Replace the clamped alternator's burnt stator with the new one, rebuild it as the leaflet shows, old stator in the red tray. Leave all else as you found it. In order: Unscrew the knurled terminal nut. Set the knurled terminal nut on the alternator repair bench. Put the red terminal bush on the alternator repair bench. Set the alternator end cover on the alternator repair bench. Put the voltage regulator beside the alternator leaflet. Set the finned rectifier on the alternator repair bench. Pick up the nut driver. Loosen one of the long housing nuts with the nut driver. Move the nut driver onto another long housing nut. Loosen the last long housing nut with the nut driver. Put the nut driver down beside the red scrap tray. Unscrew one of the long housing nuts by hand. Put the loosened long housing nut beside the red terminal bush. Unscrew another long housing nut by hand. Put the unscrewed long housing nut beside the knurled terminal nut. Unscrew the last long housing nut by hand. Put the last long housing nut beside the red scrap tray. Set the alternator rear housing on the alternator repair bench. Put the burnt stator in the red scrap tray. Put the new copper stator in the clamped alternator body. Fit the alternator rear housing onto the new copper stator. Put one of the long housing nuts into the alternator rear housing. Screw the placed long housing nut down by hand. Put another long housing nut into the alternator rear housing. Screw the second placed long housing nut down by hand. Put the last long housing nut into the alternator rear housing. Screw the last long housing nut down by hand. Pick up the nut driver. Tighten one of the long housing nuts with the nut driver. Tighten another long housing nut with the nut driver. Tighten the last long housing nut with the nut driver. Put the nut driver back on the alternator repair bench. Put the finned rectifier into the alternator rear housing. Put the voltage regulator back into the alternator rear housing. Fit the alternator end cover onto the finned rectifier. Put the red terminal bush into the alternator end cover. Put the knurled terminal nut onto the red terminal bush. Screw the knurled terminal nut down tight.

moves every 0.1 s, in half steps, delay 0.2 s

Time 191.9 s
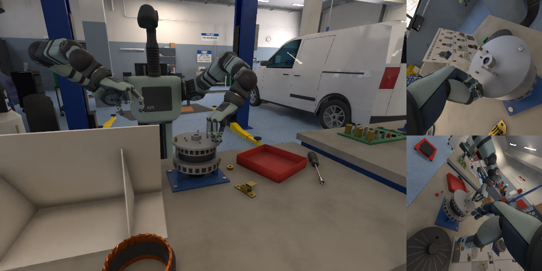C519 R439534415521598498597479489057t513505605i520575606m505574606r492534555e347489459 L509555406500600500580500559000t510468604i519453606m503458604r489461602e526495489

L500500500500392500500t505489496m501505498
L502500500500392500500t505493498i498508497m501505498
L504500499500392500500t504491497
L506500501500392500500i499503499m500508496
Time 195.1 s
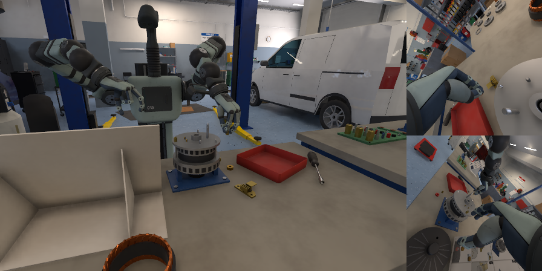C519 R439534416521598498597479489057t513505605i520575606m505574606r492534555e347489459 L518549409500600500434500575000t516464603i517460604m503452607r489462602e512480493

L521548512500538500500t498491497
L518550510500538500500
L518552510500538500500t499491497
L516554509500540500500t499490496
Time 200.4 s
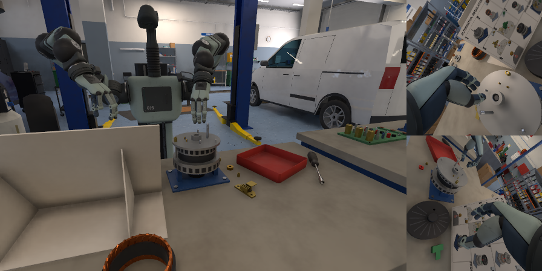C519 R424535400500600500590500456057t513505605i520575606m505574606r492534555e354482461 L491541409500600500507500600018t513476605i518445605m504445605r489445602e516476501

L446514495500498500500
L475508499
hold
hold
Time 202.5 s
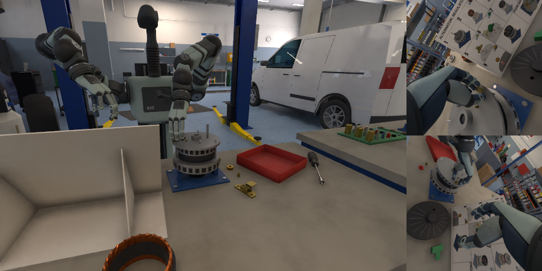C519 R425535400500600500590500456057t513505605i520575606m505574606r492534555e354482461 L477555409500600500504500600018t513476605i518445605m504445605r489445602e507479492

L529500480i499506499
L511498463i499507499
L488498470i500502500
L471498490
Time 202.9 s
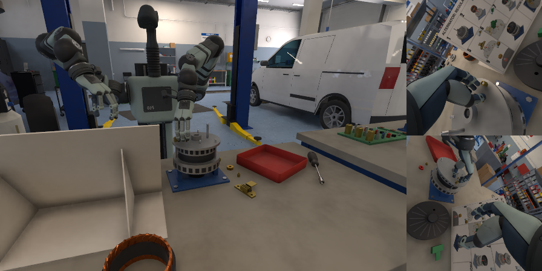C519 R425534400500600500590500456057t513505605i520575606m505574606r492534555e354482461 L481554407500600500504500600018t513476605i518445605m504445605r489445602e510479493

L465498501i500499500
L465496509
L455498528
L452498543t507496499
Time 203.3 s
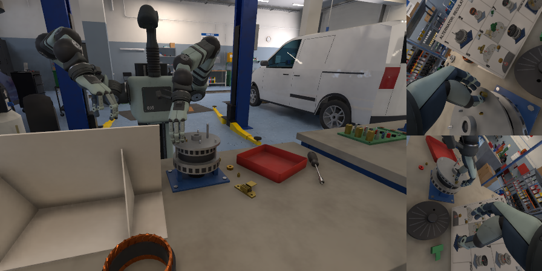C519 R425535400500600500590500456057t513505605i520575606m505574606r492534555e354482461 L476555405500600501504499600020t507479605i518446605m504445605r489445602e505480490

L483498534t502498499
L520498516
L544500505t499500500
L550502504r500505499e533508503
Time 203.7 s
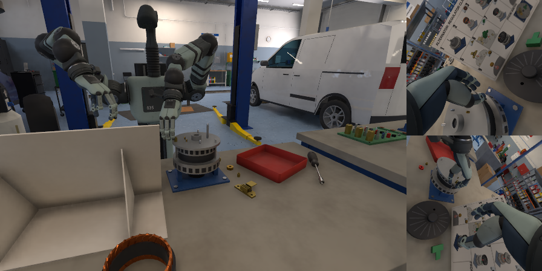C519 R424535400500600500590500456057t513505605i520575606m505574606r492534555e354482461 L469554410500600500504500600018t513476604i517446605m504445605r489442603e503477492

L550500504500498500500r500505499
L547500501m499506499r500501500
L533500481
L513500463i499506499m500501500
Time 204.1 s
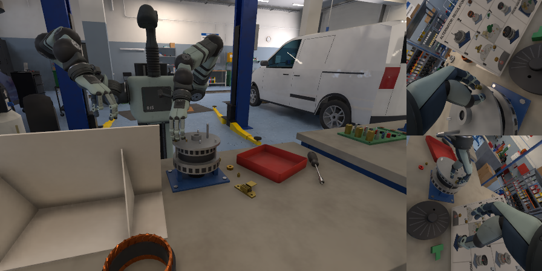C519 R424535400500600500590500456057t513505605i520575606m505574606r492534555e354482461 L477554410499600500505500600021t513476604i518443606m504442606r489445602e509478493

L487500468i500502500
L473498487i501500500
L466498503i500499500
L465496509
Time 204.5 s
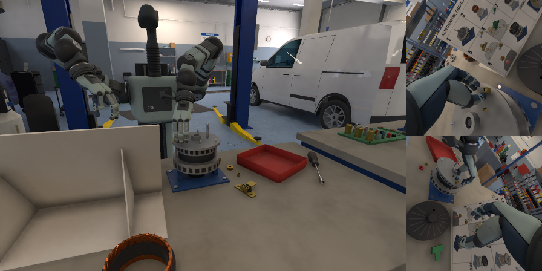C519 R425535400500600500590500456057t513505605i520575606m505574606r492534555e354482461 L479555404500600500504500600017t512476604i517446605m503446605r489445602e508481490

L455498528t505498500
L452498543t507496500
L483498536t503498500
L522498516t500499500
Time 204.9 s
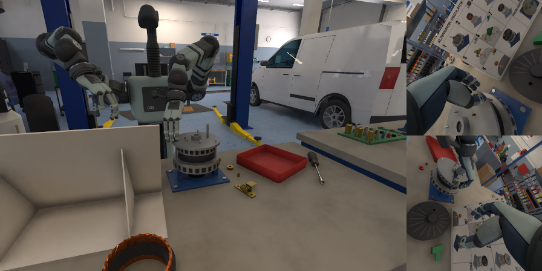C519 R425535400500600500590500456057t513505605i520575606m505574606r492534555e354482461 L471555408500600500504500600019t512477604i517445605m503446605r489445602e504479490

L544500505t499500500
L552502504r500505499
L550500504r500505499
L549500500r500501500
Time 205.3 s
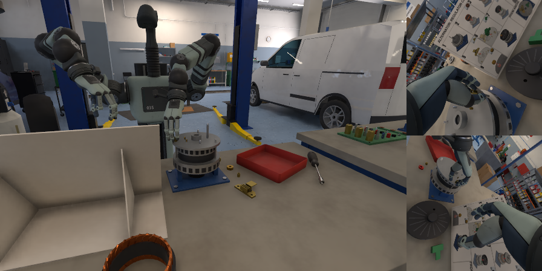C519 R424535400500600500590500456057t513505605i520575606m505574606r492534555e354482461 L472554410500600500504500600018t513476604i517445605m504445606r489442603e506478492

L533500481m500504499
L513500463i499506499m500501500
L487498468i500502500
L473498487
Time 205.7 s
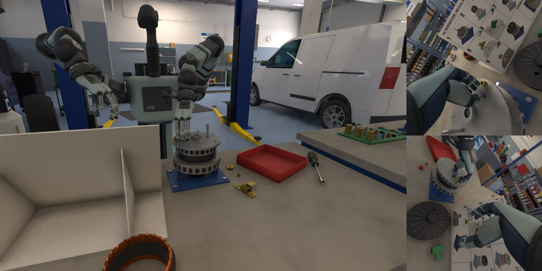C519 R425535400500600500590500456057t513505605i520575606m505574606r492534555e354482461 L481554409500600500504500600018t513476604i518444606m504445605r489446602e510479493

L466498503
L465498509
L455498528t505498500
L452498543t507496500e492488510
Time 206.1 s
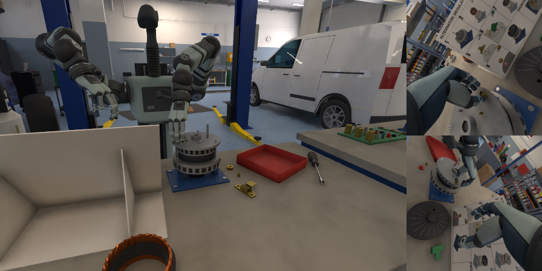C519 R425535400500600500590500456057t513505605i520575606m505574606r492534555e354482461 L476555405500600500503500600020t507478604i518446606m504446605r489445602e505480490

L483498536t503498500e508492511
L522498516t500499500
L544500505t499500500
L548502504
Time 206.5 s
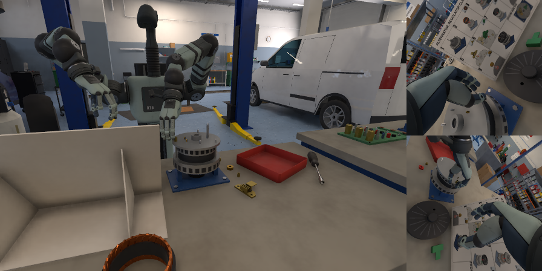C519 R424535400500600500590500456057t513505605i520575606m505574606r492534555e354482461 L469554410500600500504500600017t514476605i518446606m504446605r489442603e504478491

L534500505r500504498
Lm499505498r500502499
Lm499506498r501500500
Lm500506498r500499501
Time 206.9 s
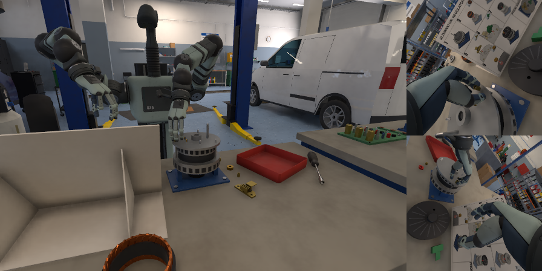C519 R425535400500600500590500456057t513505605i520575606m505574606r492534555e354482461 L476554410499600500504500600020t513476605i518444606m504441607r489446602e509478493

L509500504i499503499
L523500503m501505498
L535500499
L533500481i499506498m500502499
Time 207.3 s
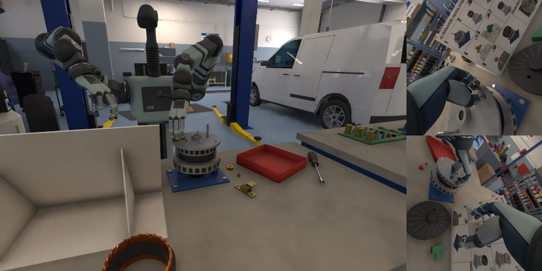C519 R424535400500600500590500456057t513505605i520575606m505574606r492534555e354482461 L476554410500600500504500600019t513476605i518443606m503445605r489445602e509478493

L513498463i499507498m500498501
R500498502 L488498470i500501500
L471498488i500499501
L465498501i500498501
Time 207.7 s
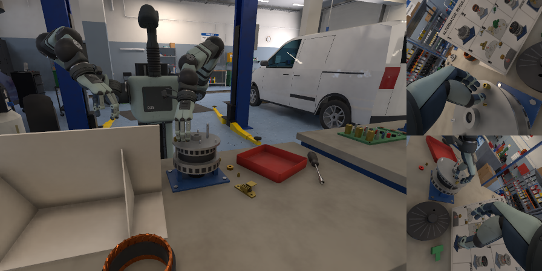C519 R425534400500600500590500456057t513505605i520575606m505574606r492534555e354482461 L481554405500600500504500600016t513476605i517447604m503447605r489445602e509480491

L465498509m500499500
L455498528t505498500
L452498543t507496500
L485498536t502498500
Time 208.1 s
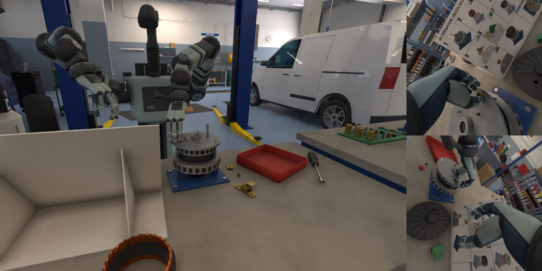C519 R425534400500600500590500456057t513505605i520575606m505574606r492534555e354482461 L474555406500600500504500600021t509479605i517446605m504446605r489445602e505480489

L522498516
L544500505
L550502504t499500500r500505498
L550500504r500505498
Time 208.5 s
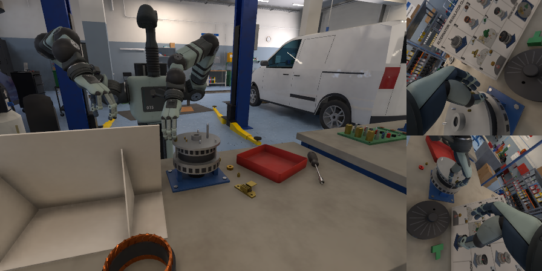C519 R424535400500600500590500456057t513505605i520575606m505574606r492534555e354482461 L471554410500600500504500600018t513476605i517445605m503445605r489440603e505478492

L547500501m499506499r500501499
L535500481
L513500463i500506499m500501500r500499501
L487498468i500502500
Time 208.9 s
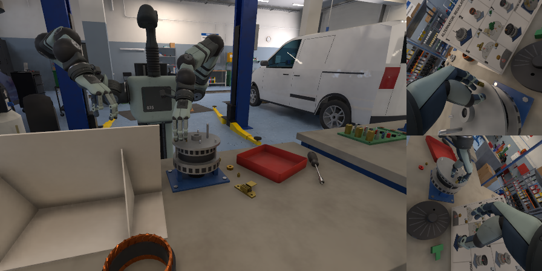C519 R425535400500600500590500456057t513505605i520575606m505574606r492534555e354482461 L480555410500600500504500600019t513476605i518443606m503445605r489446601e510478494

L471498488
L466498503
L465498509
L455498528t505498500e488496500
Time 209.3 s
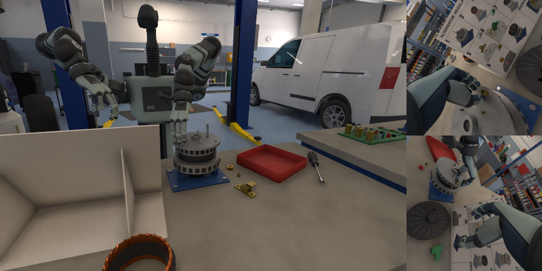C519 R425535400500600500590500456057t513505605i520575606m505574606r492534555e354482461 L478555404500600500503500600019t509477605i518446606m503446605r489445602e506480490

L452498543t507496500
L485498536
L522498516t500499500
L544500505
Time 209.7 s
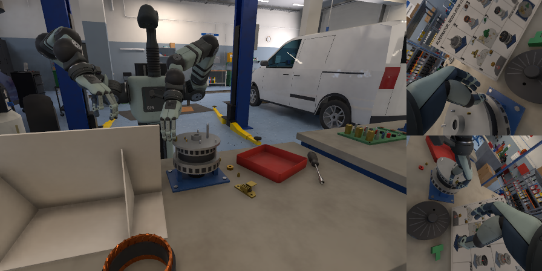C519 R425535400500600500590500456057t513505605i520575606m505574606r492534555e354482461 L470555409500600500504500600018t513477605i517446606m503446605r489445602e504479491

L550500504r500505498
L550500504r501505498
L551500500r500502499
L535500481m500504499r500500501
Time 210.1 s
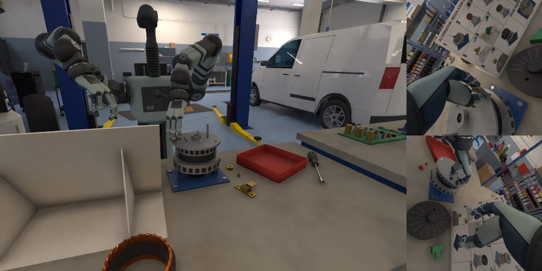C519 R424535400500600500590500456057t513505605i520575606m505574606r492534555e354482461 L476554410500600500504500600020t513476605i518445606m504441607r489445602e508478493

L513500463i499505498m500501499r500499501
L488500470i500501499
L471500490m500499500
L465498501
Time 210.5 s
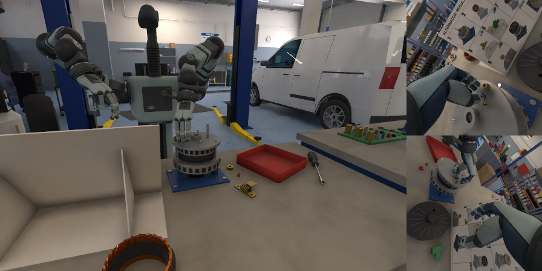C519 R425534400500600500590500456057t513505605i520575606m505574606r492534555e354482461 L481554405500600500504500600017t513476605i517446605m504446605r490445602e509480491

L465496507
L455496528t505498499
L452498545t507496499
L485500536
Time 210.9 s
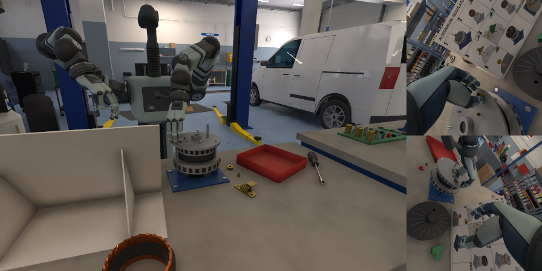C519 R425534400500600500590500456057t513505605i520575606m505574606r492534555e354482461 L474555406500600500504500600021t509479605i518446605m504445605r490445602e505480489

L522498516t501500500
L544500505t499501500
L550500504r499505498
L550500504r500505498
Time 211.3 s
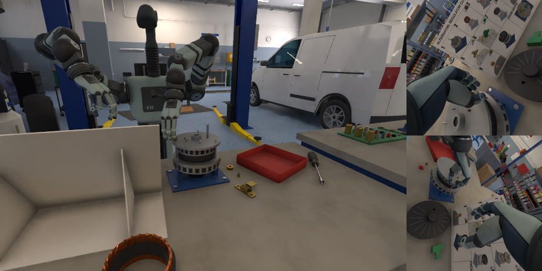C519 R424535400500600500590500456057t513505605i520575606m505574606r492534555e354482461 L472554410500600500504500600017t513476604i518446605m504445605r490440603e505478492

L549500500m499506498r500502499
L535500481r500500501
L513500463i499506499m500501500r500499501
L487500468i500502500e482520471
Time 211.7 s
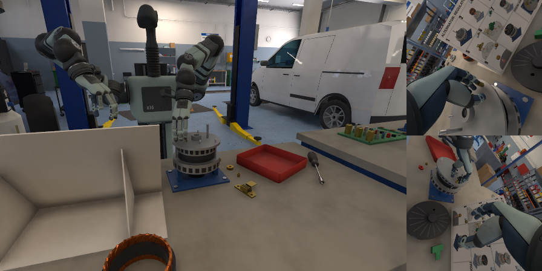C519 R425535400500600500590500456057t513505605i520575606m505574606r492534555e354482461 L480554410500600500504500600020t513476604i518443606m503445605r490446601e510478494

L475500489
L480498502
Li500499500
Lt503498500
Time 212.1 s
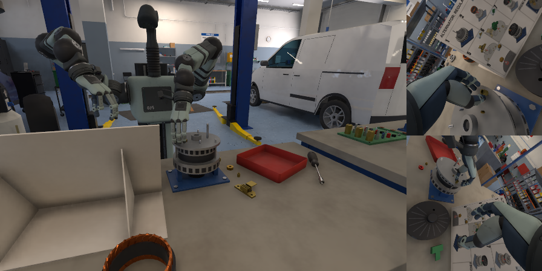C519 R425535399500600500590500456057t513505605i520575606m505574606r492534555e354482461 L478555404500600501504499600019t511477604i518446605m503445605r489445602e507481490

hold
L498498500t504498500
L486498501t505497500
L471498506
L455498528t507496500
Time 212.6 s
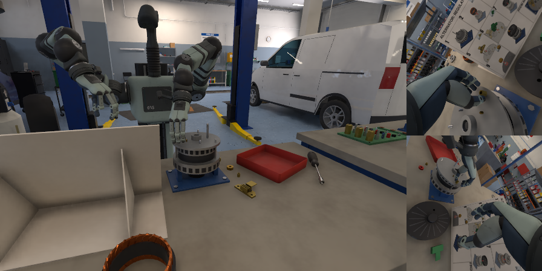C519 R425534400500600500590500456057t513505605i520575606m505574606r492534555e354482461 L478555405500600500504500600020t510478604i518445605m503445605r489445602e507481490

L452498545t507493500
L485500536t500498500
L522498516t498501500
L544500503t497502500
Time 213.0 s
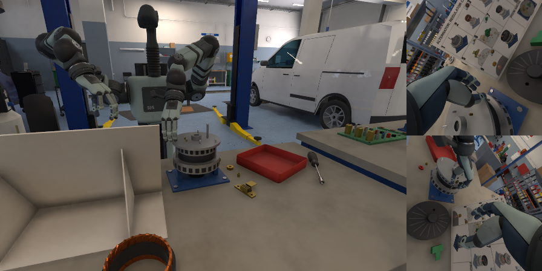C519 R425535400500600500590500456057t513505605i520575606m505574606r492534555e354482461 L470555409500600500504500600017t515475605i518445605m503445605r489445602e504479491

L553500501r499504499
L550500504r500505498
L549500502r500501499
L533500481i499503500
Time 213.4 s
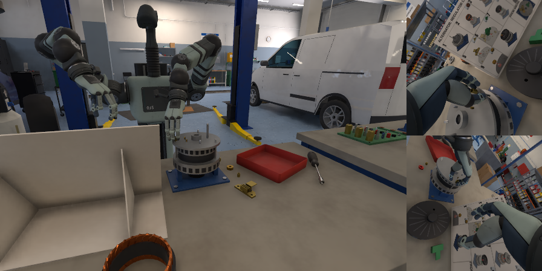C519 R424535399500600500590500456057t513505605i520575606m505574606r492534555e354482461 L474554410499600500504500600020t513476605i518445605m504441606r489444603e508478493

L509500463i499506499r500499501
L485500468i500502500
L473498487
L468498503
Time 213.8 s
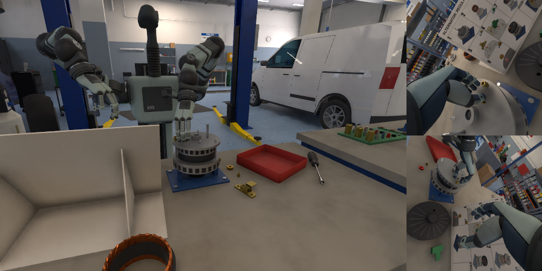C519 R425534400500600500590500456057t513505605i520575606m505574606r492534555e354482461 L481554407500600500504500600018t513476605i518444606m504445605r489445602e509480491

L465496509
L455498528t505498500
L452498543t506496500
L483500536
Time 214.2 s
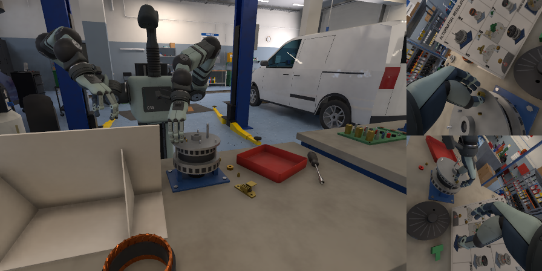C519 R425534400500600500590500456057t513505605i520575606m505574606r492534555e354482461 L475555405500600500503500600021t508480605i518446606m504445605r489445602e505480489

L522498516t500499500
L544500505
L547500502r500505498e529510502
L531500494r500504498
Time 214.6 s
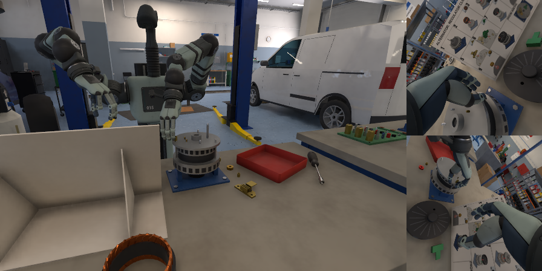C519 R424535400500600500590500456057t513505605i520575606m505574606r492534555e354482461 L470554410500600500504500600018t513476605i518446606m504445605r490441603e505478492

L511500485r500501500
L502500487m500502499
hold
hold
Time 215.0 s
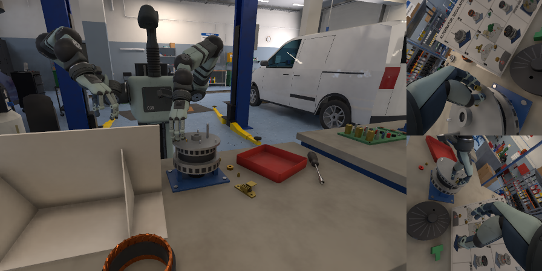C519 R425534400500600500590500456057t513505605i520575606m505574606r492534555e354482461 L477555409500600500504500600018t513476605i518445606m504445605r490446602e508479492

Lt500497500i500503500m500501501r500502500
Lt500494500i500506500m500504501r500505500
Li500506500r500506500
Lt500494500i500507500m500506500r500506500
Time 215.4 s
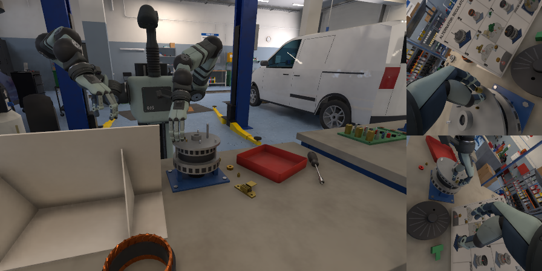C519 R425534400500600500590500456057t513505605i520575606m505574606r492534555e354482461 L477555408500600500504500600017t513475605i518446606m504446605r490446602e508480491

Lt500494500i500504500m500506500r500506500
Lt500499499i500501499m500506499r500506500
Lm500506499r500505500
Lt501492498i499507498m500501499r500506500
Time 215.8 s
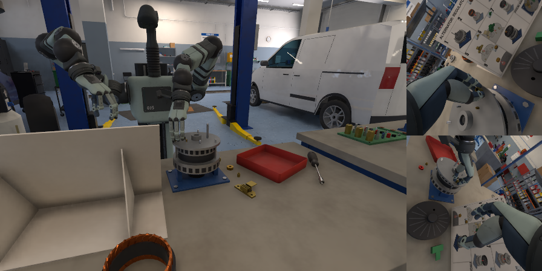C519 R425535400500600500590500456057t513505605i520575606m505574606r492534555e354482461 L477555408500600500504500600006t512470605i518452607m504452606r490453603e508480491

Lt501486496i499510497m500501499
Lt501486496i499511497
L501498504500506500500
L500498502500538500500m500502499
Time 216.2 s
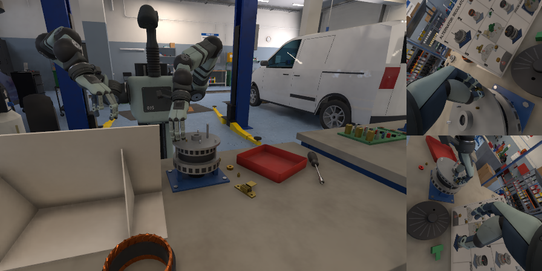C519 R425535400500600500590500456057t513505605i520575606m505574606r492534555e354482461 L477555408500600500504500600003t512469605i518452606m503455605r489459603e508480491

L502498502500572500500
L503498504498590500500
L503498504498594500500
L500498502500594498500t504487496i499512496
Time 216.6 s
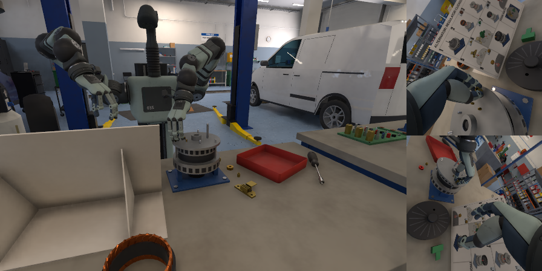C519 R425534400500600500590500456057t513505605i520575606m505574606r492534555e354482461 L476555408500600501529499596002t511468605i518452606m503455605r489461603e513481492

L500500502500594498500t505486495i498513495
L501500504500594500500t505485495i498514495m500502499
L501500504500580500500
L501500504500512500500i499513495
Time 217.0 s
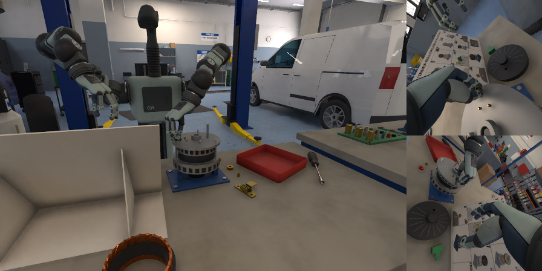C519 R425534400500600500590500456057t513505605i520575606m505574606r492534555e354482461 L477554407500600500583500556001t511468604i519452607m503455605r489461603e516488488

L499498504500438500500i499514494
L499496506500398502500e523458544
L501498504500390502500t506488496i499510496m500499500
L500498502500392500500t507487495i499510496
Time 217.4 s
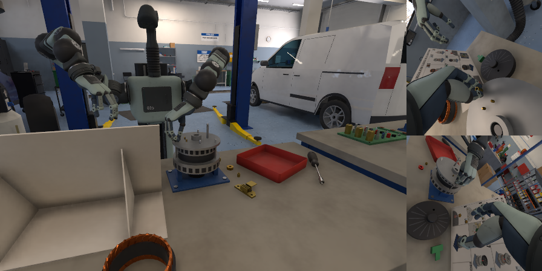C519 R425535400500600500590500456057t513505605i520575606m505574606r492534555e354482461 L477555407500600500589500545001t510468605i518453606m503456604r489461603e516490486

L500498500500392500500t506487495i499510496m501503499
L502498500500392500500t506489496i498508497
L502498500500392500500t507488496m501506498
L506498499500390500500t506486495m500508497
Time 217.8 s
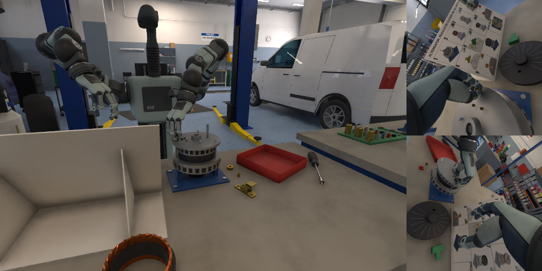C519 R425534400500600500590500456057t513505605i520575606m505574606r492534555e354482461 L476555408500600501531499595000t510467604i519456605m503452606r489461603e513482492

L508498500500398500500t501487495m501510495
L509500504500434500500t498487495i500505498m501507497
Lt497489495
L510500508500494500500m500506497
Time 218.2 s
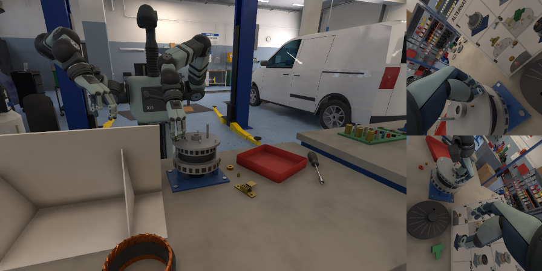C519 R424535399500600500590500456057t513505605i520575606m505574606r492534555e354482461 L475554407500600500458500591000t517464604i517459604m503452606r489461603e494479488

hold
hold
Le505508493
Le512514489
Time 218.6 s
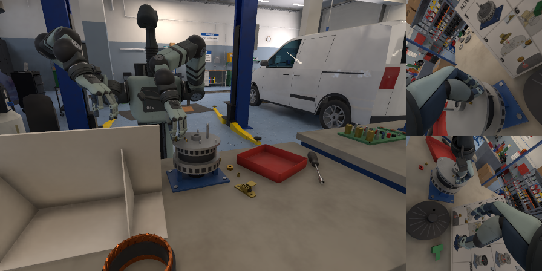C519 R425535400500600500590500456057t513505605i520575606m505574606r492534555e355482461 L475554407500600499447500585000t517464603i518459604m503452606r489461603e490480487

Le518518486
L509500504502498500500e513520483
L505498503502484500500e488518482
L501498504502470500500
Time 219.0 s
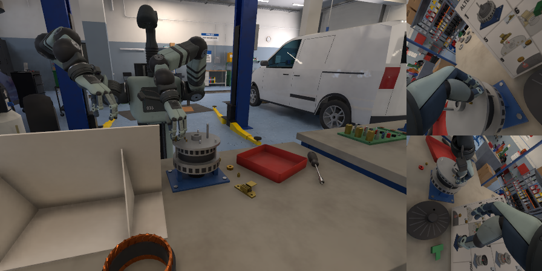C519 R424535400500600500590500456057t513505605i520575606m505574606r492534555e355482461 L475554407500600499447501585000t517464603i518459604m503452606r489461603e493482485

L500494502502462500500t498489496
L501492504500462502500e451524479
L503486504500462502500e453528481
L503480505500464500500t499488495e450528484
